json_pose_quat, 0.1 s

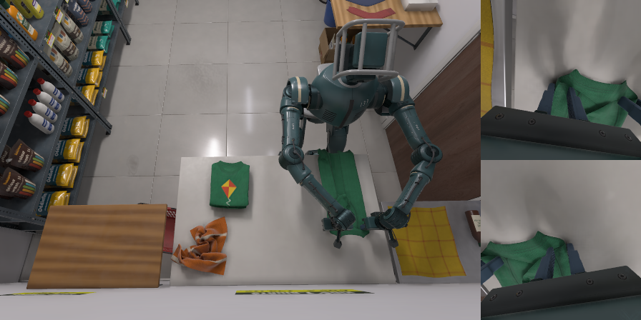R 600 -71 15, 0 9 -100, 0 -100 -9, 25. L 600 82 15, 0 -9 -100, 1 -100 9, 25. Base. Camera 771 -455 1182, -40 -1 -92, 1 100 -2
{"right": {"position": [0.600, -0.071, 0.015], "rotation": [0.043, -0.999, 0.000, -0.002], "gripper": 0.025}, "left": {"position": [0.600, 0.082, 0.015], "rotation": [0.043, 0.999, 0.004, 0.001], "gripper": 0.025}, "base": [0.000, 0.000, 0.000]}

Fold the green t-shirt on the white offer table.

{"right": {"position": [0.600, -0.071, 0.011], "rotation": [0.045, -0.999, 0.000, 0.002], "gripper": 0.022}, "left": {"position": [0.600, 0.082, 0.011], "gripper": 0.022}}
